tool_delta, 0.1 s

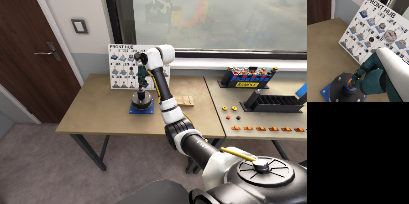R -69 443 567, -29 95 -13, -40 1 92, 0, tips 15 40 125, 18 50 125, 7 43 69, -10 42 61, -22 41 55. Base. Head -27 46. Camera 652, 0 73 68, 100 0 0

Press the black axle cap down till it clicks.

R525465479500500500527t500475501i497530501m500500505r500500502l500499504 B500500500
